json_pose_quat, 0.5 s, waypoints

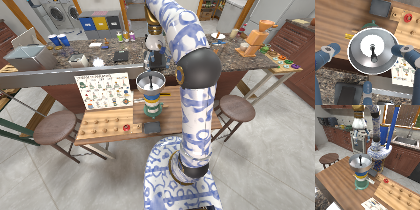R 512 94 476, -1 -1 -100, 30 95 -1, 96, tips 0 -60 147, 47 27 147, -47 27 147. Base. Head -6 54. Camera 13 143 801, 58 -7 -81, -11 -99 0
{"arm": {"position": [0.512, 0.094, 0.476], "rotation": [0.005, -0.150, -0.989, 0.005], "gripper": 0.096, "thumb": [0.000, -0.060, 0.147], "index": [0.047, 0.027, 0.147], "middle": [-0.047, 0.027, 0.147]}, "base": [0.000, 0.000, 0.000], "head": [-0.113, 0.943]}

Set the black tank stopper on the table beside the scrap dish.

{"arm": {"position": [0.556, 0.128, 0.412], "rotation": [0.005, -0.235, -0.972, 0.004], "gripper": 0.068, "thumb": [0.000, -0.044, 0.147], "index": [0.033, 0.020, 0.147], "middle": [-0.033, 0.019, 0.147]}}
